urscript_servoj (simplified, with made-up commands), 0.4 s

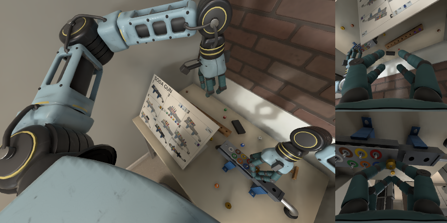R joints 67 57 -83 106 93 -90 154, 378 -223 971, -33 10 -94, -27 -96 0, 16, tips 18 -17 131, 19 16 130, -19 7 130, -19 -4 129. L joints 106 37 -85 103 -79 86 108, 474 66 1210, 17 -21 -96, 77 64 0, 27, tips 19 22 131, 19 -21 131, -19 -21 131, -19 21 131. Torso joints 805. Base. Camera 119 36 1497, 52 31 -80, 50 -86 0
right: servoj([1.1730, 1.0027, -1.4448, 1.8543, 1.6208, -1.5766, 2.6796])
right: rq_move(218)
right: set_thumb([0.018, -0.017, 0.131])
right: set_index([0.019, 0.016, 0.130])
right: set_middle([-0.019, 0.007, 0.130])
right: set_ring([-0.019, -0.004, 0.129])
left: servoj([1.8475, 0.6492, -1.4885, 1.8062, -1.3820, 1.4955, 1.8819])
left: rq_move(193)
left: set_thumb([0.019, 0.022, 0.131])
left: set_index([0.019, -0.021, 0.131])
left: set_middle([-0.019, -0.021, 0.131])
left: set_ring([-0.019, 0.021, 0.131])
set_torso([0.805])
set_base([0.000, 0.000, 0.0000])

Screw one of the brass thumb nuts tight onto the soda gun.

right: servoj([1.1734, 1.0044, -1.4440, 1.8552, 1.6230, -1.5769, 2.6830])
right: rq_move(174)
right: set_thumb([0.019, -0.028, 0.131])
right: set_index([0.019, 0.028, 0.131])
right: set_middle([-0.019, 0.023, 0.131])
right: set_ring([-0.019, -0.022, 0.131])
left: servoj([1.8477, 0.5482, -1.4723, 1.8921, -1.3788, 1.4614, 1.9696])
left: rq_move(180)
left: set_thumb([0.019, 0.025, 0.131])
left: set_index([0.019, -0.025, 0.131])
left: set_middle([-0.019, -0.024, 0.131])
left: set_ring([-0.019, 0.024, 0.131])
set_base([0.000, 0.000, 0.0004])
